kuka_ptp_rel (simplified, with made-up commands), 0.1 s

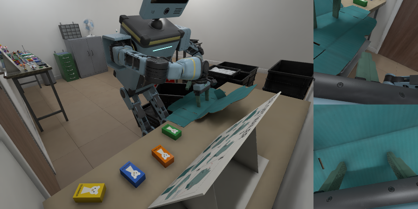R joints 114 10 -99 99 -107 80 -91, 468 24 16, 18 1 -98, 4 -100 0, 87. L joints 19 68 -38 142 -105 14 -40, 287 113 24, 31 -89 -33, -94 -33 -1, 0. Torso joints 376. Base. Camera 870 -717 478, -64 58 -50, 69 72 -5

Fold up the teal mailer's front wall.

R: GRIP(87.8)
L: PTP_REL {A1 -0.42, A2 -0.90, A3 -2.12, A4 -1.07, A5 0.94, A6 -3.01, A7 -2.96}
